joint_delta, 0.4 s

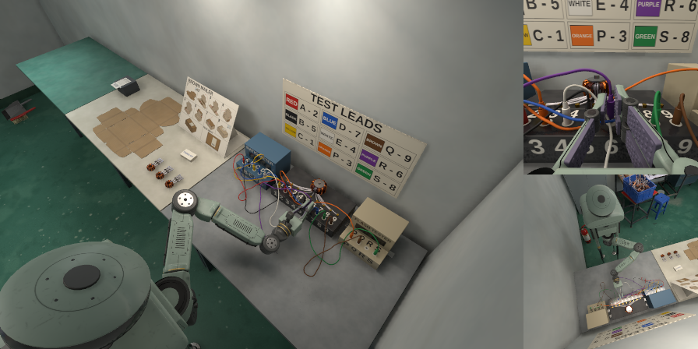R joints -52 102 108 125 8 -72 67, 855 -46 99, 100 -1 0, -1 -100 0, 10. Torso joints 601. Base. Camera 262 -396 1122, 44 46 -77, 69 -73 -4

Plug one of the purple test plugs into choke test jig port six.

R504500499496493499504490 B500500500
